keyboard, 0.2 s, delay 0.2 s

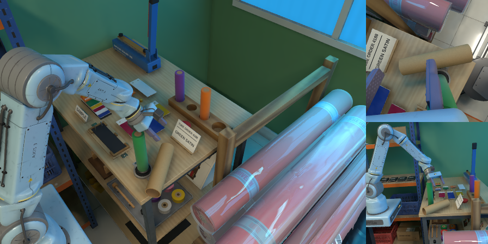R -87 722 680, 59 79 -16, -24 -1 -97, 67. Base. Camera 917, 0 69 72, 100 0 0

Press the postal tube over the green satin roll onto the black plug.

> a2 f2 w10 e8 l2
